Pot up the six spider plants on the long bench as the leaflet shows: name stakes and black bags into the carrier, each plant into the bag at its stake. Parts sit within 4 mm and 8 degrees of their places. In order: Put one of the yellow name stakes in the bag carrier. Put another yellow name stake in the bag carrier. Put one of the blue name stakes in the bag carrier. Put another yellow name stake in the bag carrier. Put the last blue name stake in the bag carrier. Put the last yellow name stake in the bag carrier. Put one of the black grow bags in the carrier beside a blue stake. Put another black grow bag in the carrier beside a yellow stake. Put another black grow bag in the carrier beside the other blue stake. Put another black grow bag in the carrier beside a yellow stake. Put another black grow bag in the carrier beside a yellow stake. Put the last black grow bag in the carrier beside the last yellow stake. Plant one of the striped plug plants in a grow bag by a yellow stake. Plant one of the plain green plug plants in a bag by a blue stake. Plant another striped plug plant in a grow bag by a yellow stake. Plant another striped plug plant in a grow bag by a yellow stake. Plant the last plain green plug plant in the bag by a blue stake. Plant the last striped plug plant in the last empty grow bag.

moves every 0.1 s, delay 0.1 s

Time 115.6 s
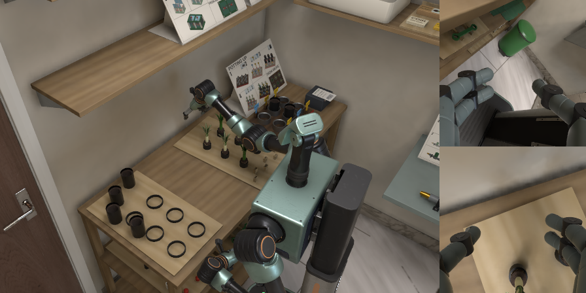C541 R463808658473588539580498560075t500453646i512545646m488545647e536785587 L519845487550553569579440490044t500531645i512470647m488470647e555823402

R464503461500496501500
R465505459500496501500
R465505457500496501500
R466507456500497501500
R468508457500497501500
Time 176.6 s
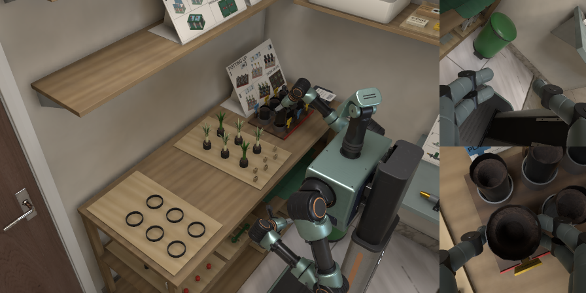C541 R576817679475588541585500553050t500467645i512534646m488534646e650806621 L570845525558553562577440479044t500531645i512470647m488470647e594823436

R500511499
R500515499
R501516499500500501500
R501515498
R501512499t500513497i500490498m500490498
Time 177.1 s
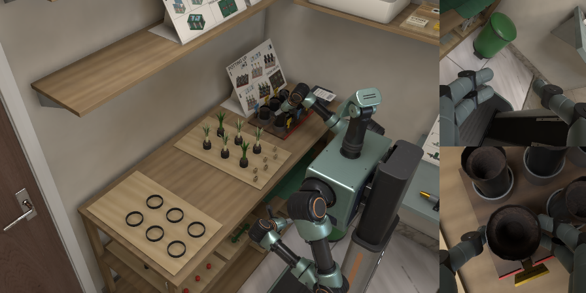C541 R576824679474588540585501553050t500467645i512534646m488534646e652809619 L570845525558553562577440479044t500531645i512470647m488470647e594823436

R500506499t500504500i500497500m500496500
Rt500499500i500501500m500501500
Rt500498500i500502500m500502500
Rt500497500i500503500m500503500
Rt500496500i500504500m500504500
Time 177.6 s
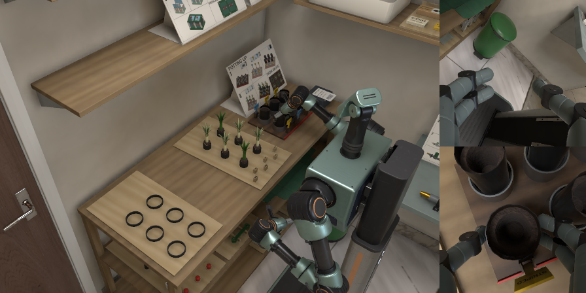C541 R576827679474588540585501553055t500464645i512536647m488536647e652810618 L570845525558553562577440479044t500531645i512470647m488470647e594823436

R501499499t500494500i500505500m500505500
hold
Rm500502500
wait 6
R501499499
hold
hold
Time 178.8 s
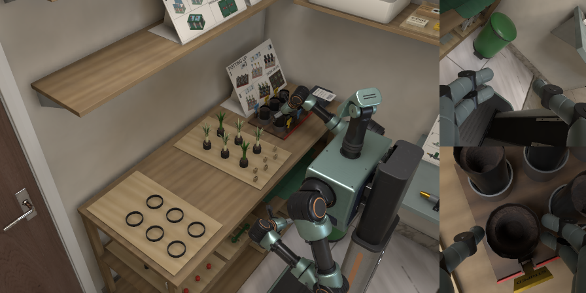C541 R576827679474588540585501553065t500458645i512541647m488541647e653810618 L570845525558553562577440479044t500531645i512470647m488470647e594823436

hold
R500489499
R500478499t500504500i500496500m500496500
R500471499500499499500t500512500i500488500m500488500
R500470497501498498500t500512500i500488500m500488500
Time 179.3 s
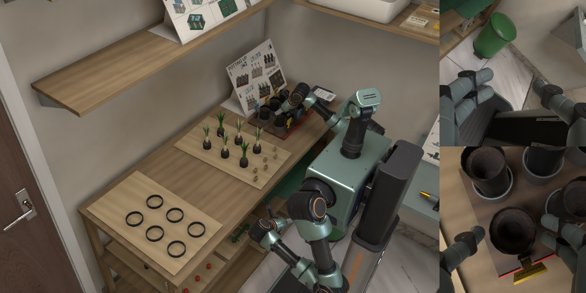C541 R576821679474588540585500553061t500460645i512539647m488539647e652808619 L570845525558553562577440479044t500531645i512470647m488470647e594823436

R499478495502495497500t500512500i500488500m500488500
R498486493504492496500t500511500i500488500m500488500
R498493490505488494500t500504499i500497499m500497499
R498496488506486492500t500502500i500498500m500497500
R498499488507485492500t500502500i500499500
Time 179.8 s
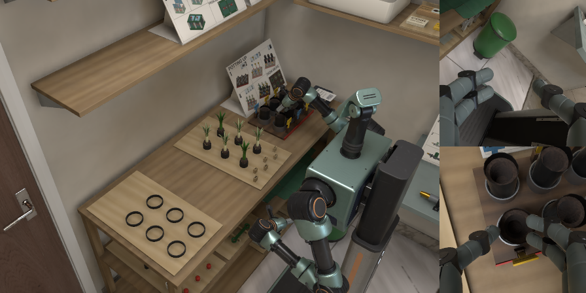C541 R575813675475587542575490565031t500476645i512524646m488524646e649806621 L570845525558553562577440479044t500531645i512470647m488470647e594823436

R497501487507485492500t500505499i500496499m500496499
R497502487507485492500t500501500i500499500m500499500
R497502488507485492500t500503499i500498499m500497499
R498502488507484492500t500500501i500498501m500499501
R498503488507484492500t500501500i500499500m500499500
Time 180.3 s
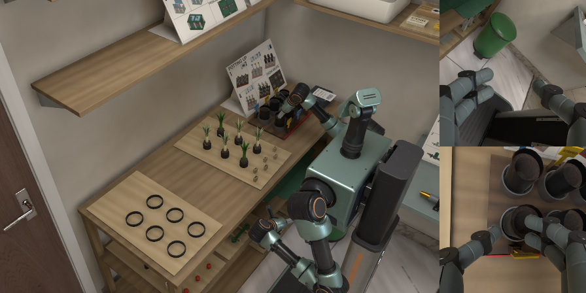C541 R574814669476585546550470581025t500479645i512521646m488521646e646811617 L570845525558553562577440479044t500531645i512470647m488470647e594823436

R498503488507484492500t500505499i500497499m500497499
R498503489507485492500t500500501i500499500m500499500
R498503489507485492500t500498501i500500501
R498503489507484492500t500497501m500501501
R498503489506485492500
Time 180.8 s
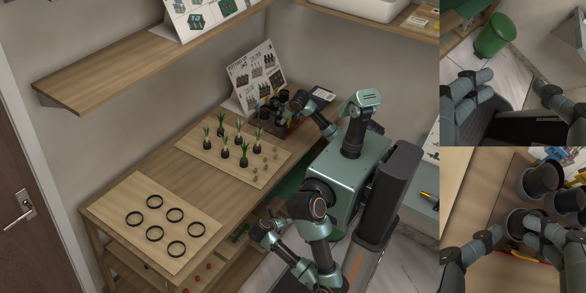C541 R572817663474583550518453586023t500480646i512520646m488520646e646816611 L570845525558553562577440479044t500531645i512470647m488470647e594823436

R498502489507485492500
R498503489507484492500
R498502490507484493500
R498503490507484493500
R499502490507485493500
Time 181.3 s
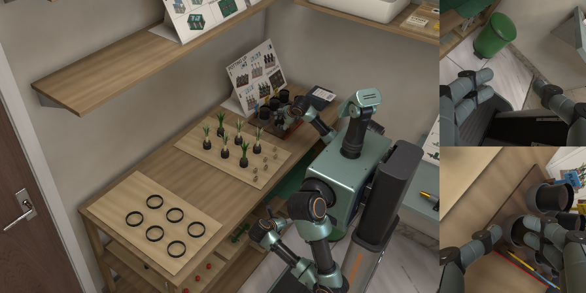C541 R571818658471580552485442580024t500479646i512520647m488520647e646821606 L570845525558553562577440479044t500531645i512470647m488470647e594823436

R499502489507485493500
R498502489507485493500
R498502490507484493500
R499502490507484493500
R499502490507485493500
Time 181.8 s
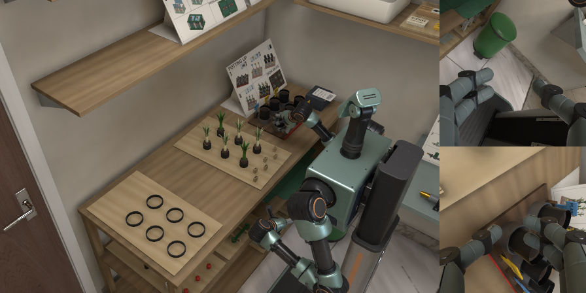C541 R569820653466577554455436562024t500479646i512520647m488520647e648824600 L570845525558553562577440479044t500531645i512470647m488470647e594823436

R498502490507484493500
R498501490507484493500
R499501490507485493500
R499501490508485493500
R498501489508484493500
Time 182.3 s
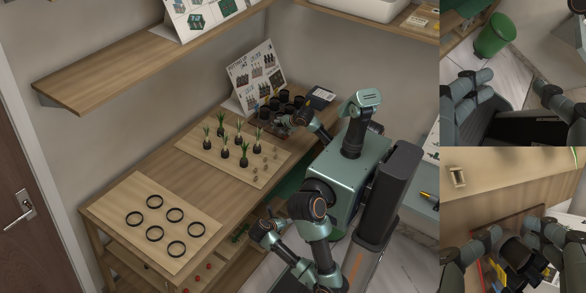C541 R568821648460575553431438537024t500479646i512520647m488520647e650826595 L570845525558553562577440479044t500531645i512470647m488470647e594823436

R498501489507484493500
R498502489508484493500
R498501489508485493500
R498501489507485493500
R498501489508484493500
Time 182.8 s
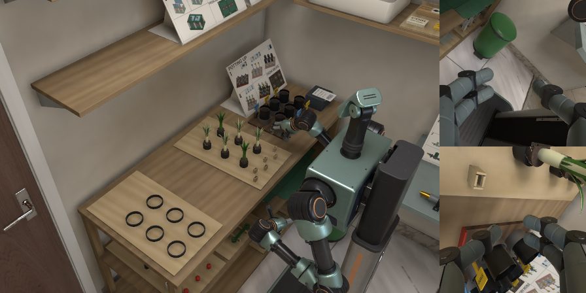C541 R567822642455573551417445505024t500479646i512520647m488520647e652828590 L570845525558553562577440479044t500531645i512470647m488470647e594823436

R498501489508484493500
R498500489508485493500
R497500489508485493500
R497500490508485494500
R496500490508485494500
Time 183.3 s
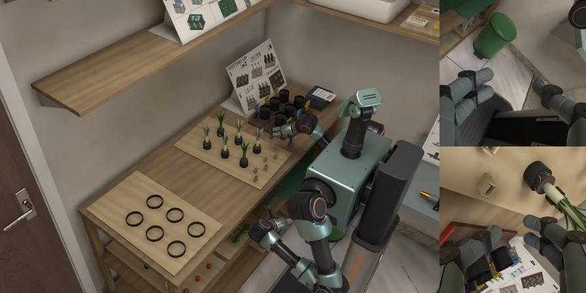C541 R565823636450572548413459471024t500479646i512520647m488520647e652830584 L570845525558553562577440479044t500531645i512470647m488470647e594823436

R495499490508485493500
R495499490508485492500
R493498490508484492500
R492497491508485493500
R491496493508485493500
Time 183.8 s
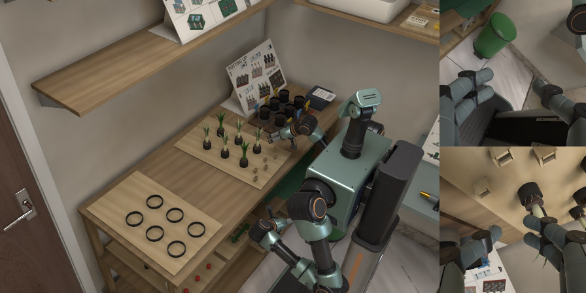C541 R562823631446572544422477442024t500479646i512520647m488520647e647832578 L570845525558553562577440479044t500531645i512470647m488470647e594823436

R489495494508485493500
R487495496508486493500
R486494497507487493500
R488494498505489495500
R492495499504493496500
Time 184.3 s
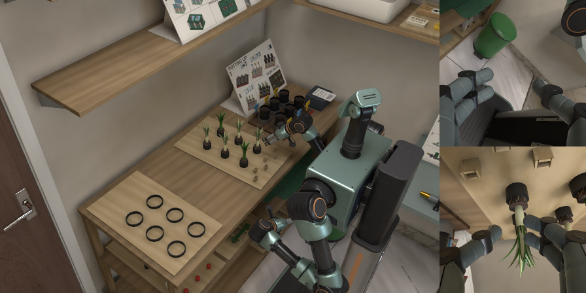C541 R555821629445574539439496421024t500479646i512520647m488520647e635833573 L570845525558553562577440479044t500531645i512470647m488470647e594823436

R496496499502496498500
hold
hold
hold
hold
R501500500
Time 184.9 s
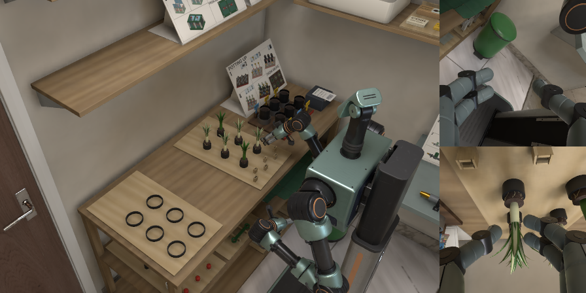C541 R553820628445574538443500418024t500479646i512520647m488520647e630833573 L570845525558553562577440479044t500531645i512470647m488470647e594823436

hold
hold
R501499500
hold
hold
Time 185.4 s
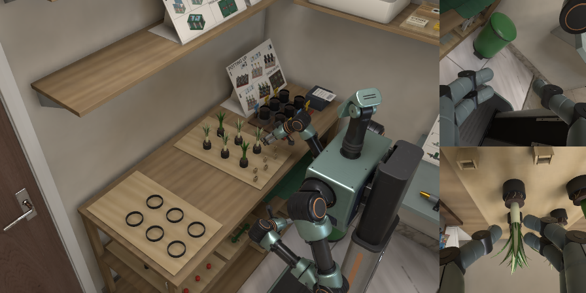C541 R553820629445574538443500418024t500479646i512520647m488520647e631833573 L570845525558553562577440479044t500531645i512470647m488470647e594823436

R495505501t500501500i500499500m500499500
R490510504t500505499i500496499m500497499
R487512506t500501500i500499500m500499500
R486513508t500504499i500497499m500497499
R487512508t500503500i500497500m500497500
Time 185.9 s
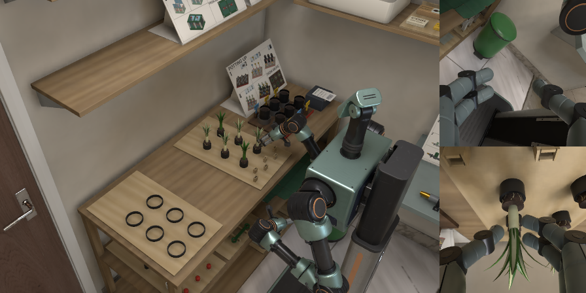C541 R548825631445574538443499418020t500481645i512518646m488519646e629833572 L570845525558553562577440479044t500531645i512470647m488470647e594823436

R490510507t500504500i500496500m500496500
R495505504t500504500i500496500m500496500
R499501501t500504500i500496500m500496500
Rt500504500i500496500m500496500
Rt500499500i500501500m500496500
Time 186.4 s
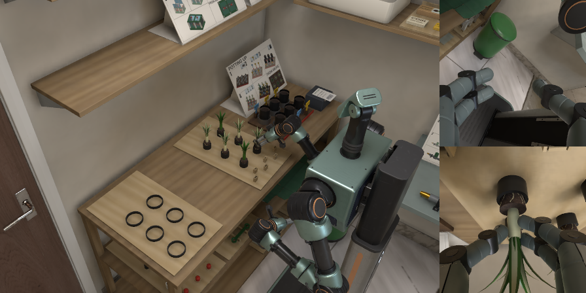C541 R545828634445574538443500418010t500486645i512513647m488514646e627832572 L570845525558553562577440479044t500531645i512470647m488470647e594823436

Rt500501500i500499500m500499500
Rt500505498i500497499m500498499
Rt500509496i500494498m500496498
Rt500507497i500496498m500497498
R501498499t500506498i500495498m500496498
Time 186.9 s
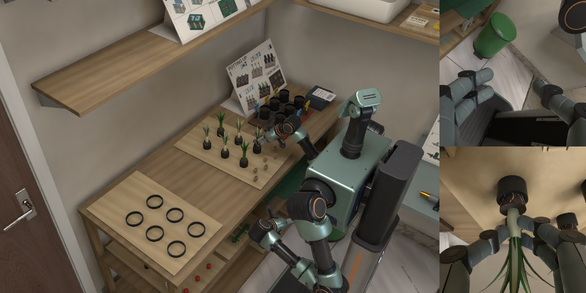C541 R545828634445574538443500418008t500488645i512513646m488512646e627832572 L570845525558553562577440479044t500531645i512470647m488470647e594823436

R501490499
R500481500
R500475500
R501473501
R503474506501501499500
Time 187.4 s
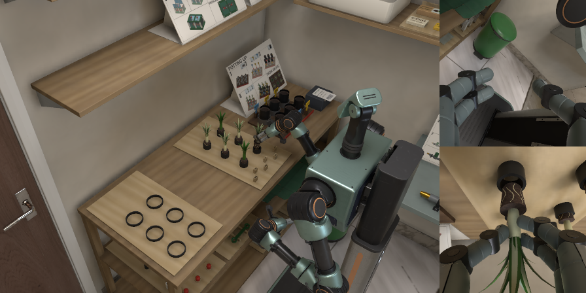C541 R544820634445574538443499418008t500488645i512513646m488513646e623831575 L570845525558553562577440479044t500531645i512470647m488470647e594823436

R506477513
R509479524500500499500
R513483535499500499500
R516487542499501498500t500507497i500494498m500495498
R518489547
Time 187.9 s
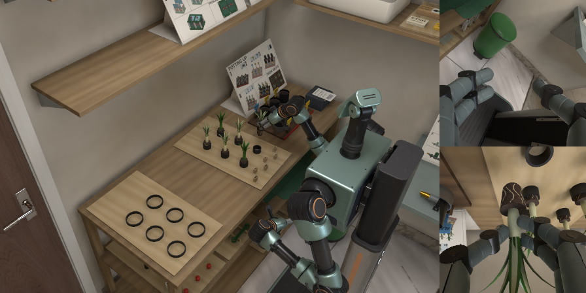C541 R549810647447575539442501419008t500488645i512513646m488513646e626825596 L570845525558553562577440479044t500531645i512470647m488470647e594823436

R518491547500501499500
R519493547500501498500
R519493547500501498500
R519493546
R520492548500501500500
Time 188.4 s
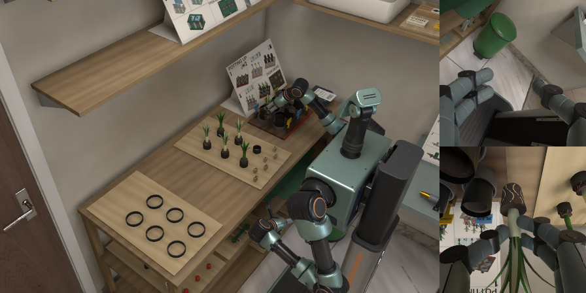C541 R559806673450578539440502420007t500488645i512512646m488512646e644809619 L570845525558553562577440479044t500531645i512470647m488470647e594823436

R520492546500501500500
R521493546500501500500
R522493547
R522494545500501501500i500494498m500494498
R522495545t500508497
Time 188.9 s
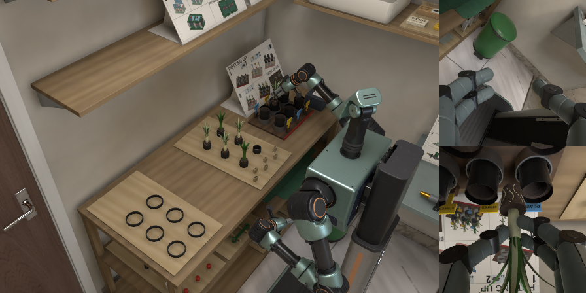C541 R571803700451578539439501420007t500488645i512512646m488512646e651796629 L570845525558553562577440479044t500531645i512470647m488470647e594823436

R523496545
R524498544501501500500
R524501541501502500500i500493498
R523504537
R519505528
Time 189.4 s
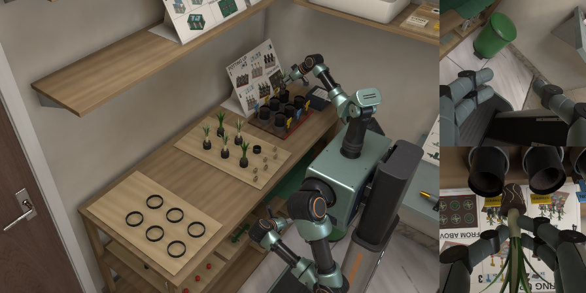C541 R584803725451578539438500421007t500488645i512512646m488512646e647786634 L570845525558553562577440479044t500531645i512470647m488470647e594823436

R513504517500501500500
R506501507
R501499501
hold
hold
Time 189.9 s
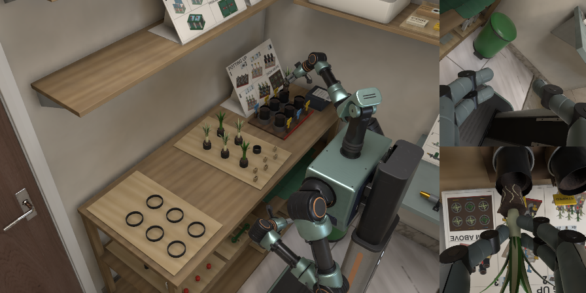C541 R589805732451578539438500422007t500488645i512512647m488512646e643781636 L570845525558553562577440479044t500531645i512470647m488470647e594823436

hold
hold
R500497498
hold
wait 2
R498503499499500500500
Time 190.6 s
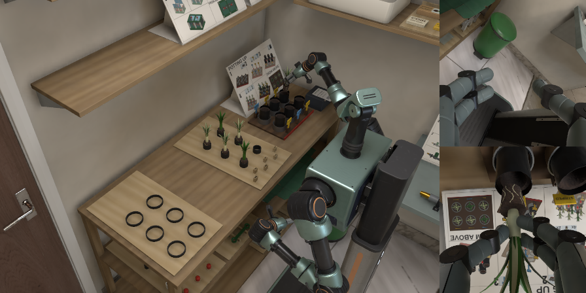C541 R589804732451578540437500422007t500488645i512512647m488512646e643781636 L570845525558553562577440479044t500531645i512470647m488470647e594823436

R496509499498500501500
R497514499
R499517499
R501518499
R501517498
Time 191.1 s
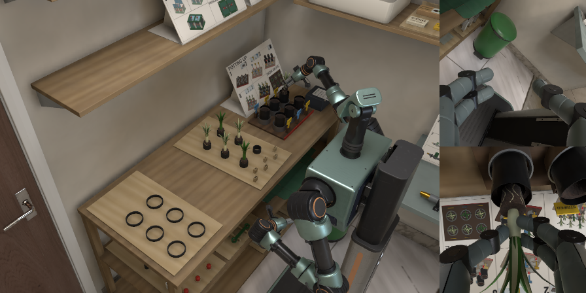C541 R587812732450578538438498422007t500488645i512512647m488512646e642783636 L570845525558553562577440479044t500531645i512470647m488470647e594823436

R500515498
R500513499500500500500t500506498i500495498m500496499
R500506499t500502499i500498499m500499499
Rt500499500i500501500m500501500
R500498498t500498500i500502500m500502500
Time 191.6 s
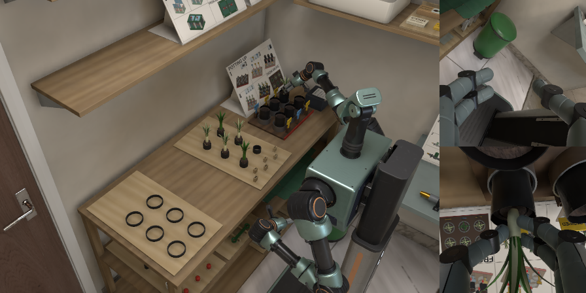C541 R588819732450578538437498422008t500487645i512513647m488513646e642785635 L570845525558553562577440479044t500531645i512470647m488470647e594823436

Rt500497500i500503500m500503500
Rt500496500i500504500m500504500
Rt500494500i500506500m500505500
Rt500495500
hold
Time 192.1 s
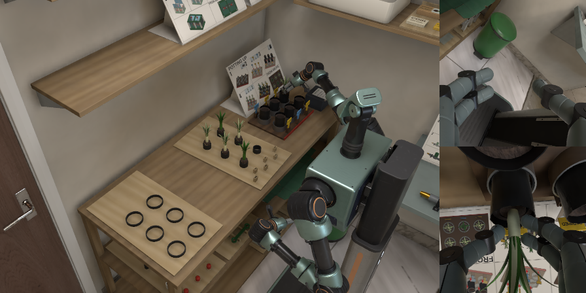C541 R588819732450578538437498422020t500481646i512518647m488518646e642785635 L570845525558553562577440479044t500531645i512470647m488470647e594823436

hold
Rt500499500
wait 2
R507492494
R514486489
R521480484
R523477481
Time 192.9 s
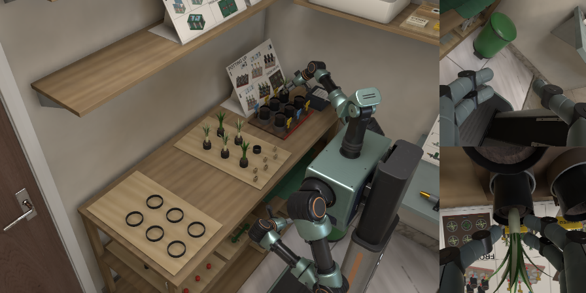C541 R590816730450578538437498422024t500479646i512520647m488520646e647786634 L570845525558553562577440479044t500531645i512470647m488470647e594823436

R517480481
R509487481499498500500
R498493476499497499500
R490496469500495499500
R481500462500493498500
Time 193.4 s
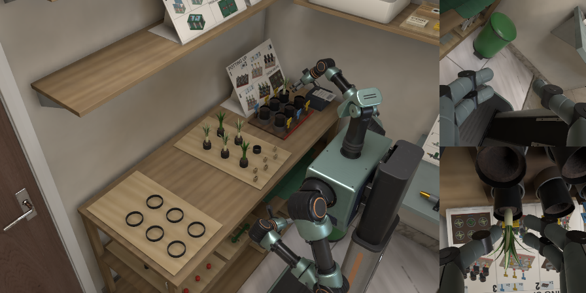C541 R597808719450579537439498421024t500479646i512520647m488520646e665784632 L570845525558553562577440479044t500531645i512470647m488470647e594823436

R475503458499493498500
R471506456499492498500
R471507457499491498500
R471508457499491498500
R471508456499490499500
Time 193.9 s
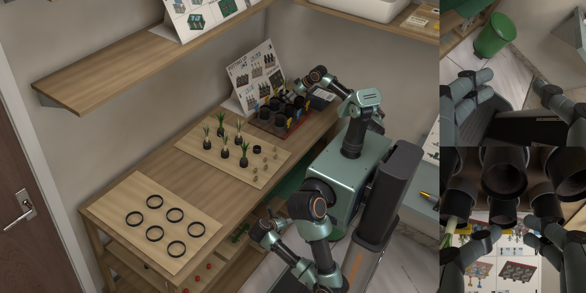C541 R583811697449581529450500413024t500479646i512520647m488520646e669787628 L570845525558553562577440479044t500531645i512470647m488470647e594823436

R472507456499490499500
R474507455499491499500
R475507454500491501500
R475508453500491501500
R476507453500491502500
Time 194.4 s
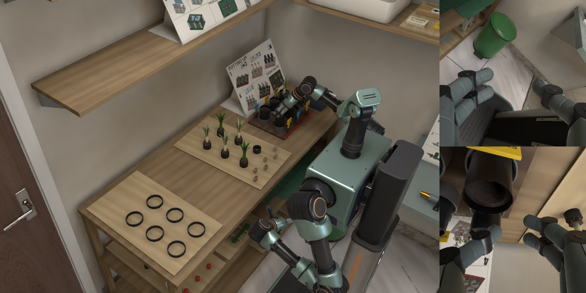C541 R568816673446582519466500406024t500479646i512520647m488519646e663799624 L570845525558553562577440479044t500531645i512470647m488470647e594823436

R477506453500491502500
R477507451500492503500
R478507452500492503500
R479506452500492503500
R480505451500493504500
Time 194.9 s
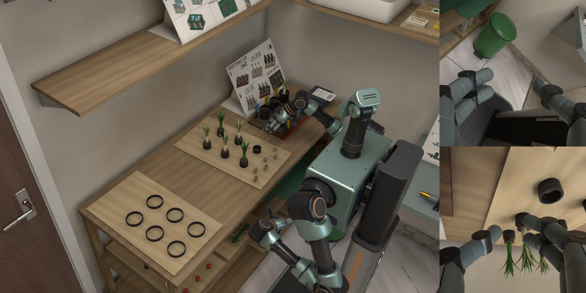C541 R554821646440579511482499402024t500479646i512520647m488519646e652815612 L570845525558553562577440479044t500531645i512470647m488470647e594823436

R480503452500493504500
R479501451501493503500
R479497453501493502500
R481494457500493502500
R486493468500494501500
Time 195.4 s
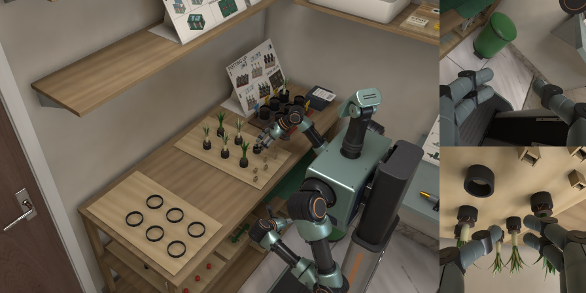C541 R542822620434575503495500400024t500479646i512520647m488519646e633829587 L570845525558553562577440479044t500531645i512470647m488470647e594823436

R491494479
R495496489500498500500
R499498497
hold
hold
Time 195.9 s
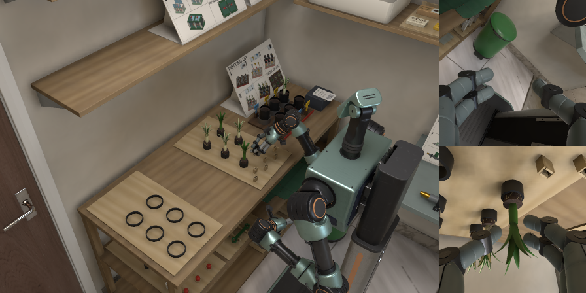C541 R537820610433575499502500400024t500479646i512520647m488520646e621831574 L570845525558553562577440479044t500531645i512470647m488470647e594823436

hold
hold
R501500500
hold
hold
R501499500
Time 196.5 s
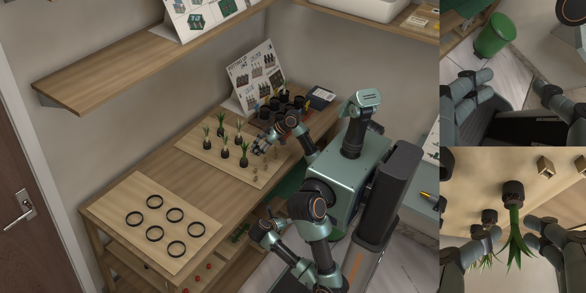C541 R538820610433575499501500400024t500479646i512520647m488520646e622831575 L570845525558553562577440479044t500531645i512470647m488470647e594823436

hold
hold
R494504498500500501500t500502499i500498499
R488509497t500506499i500496499m500497500
R485512498t500501500i500499500m500500501
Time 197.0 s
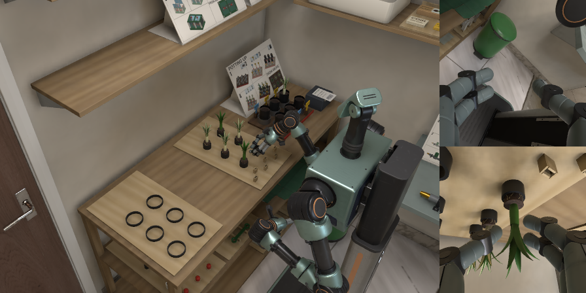C541 R536822610433574499501500400022t500480645i512519646m488519646e621831574 L570845525558553562577440479044t500531645i512470647m488470647e594823436

R484513499t500503499i500497499m500497499
R485512499t500503500i500496500m500496500
R487509499
R493505499501500501500t500503501i500497501m500497501
Rt500503501i500496501m500496501
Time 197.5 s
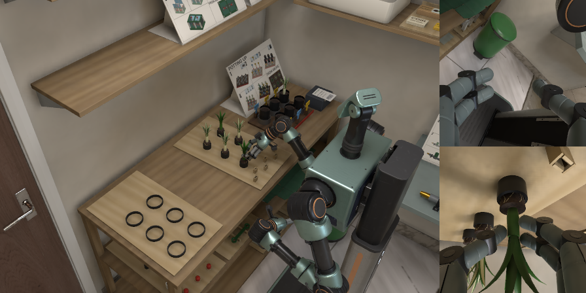C541 R527828610433574499502500400013t500485645i512515646m488515646e616830567 L570845525558553562577440479044t500531645i512470647m488470647e594823436

Rt500504500i500496500m500495500
R501499500500500500500t500499500i500495500m500494500
Rt500502499i500498499m500498499
Rt500506497i500497498m500497498
Rt500511496i500495498m500496498
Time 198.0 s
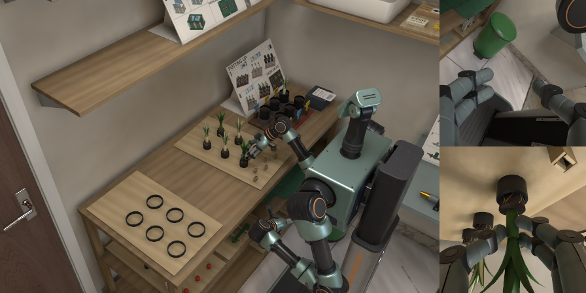C541 R527828610433574499502500400009t500485646i512512647m488511647e615830566 L570845525558553562577440479044t500531645i512470647m488470647e594823436

Ri500494498m500494498
R501497500
R501489500i500493497m500493497
R501480499
R501474500
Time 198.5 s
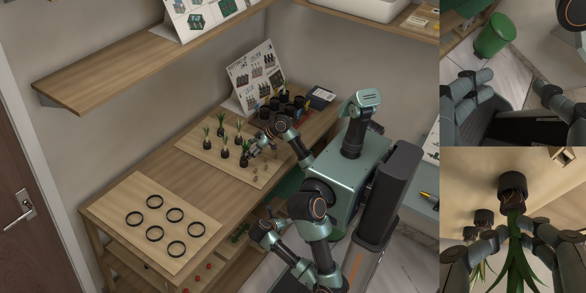C541 R527825610433574499502500400007t500488645i512512646m488511647e615830567 L570845525558553562577440479044t500531645i512470647m488470647e594823436

R501472502
R503474508
R506477515500500499500
R509482528
R512486539500500499500
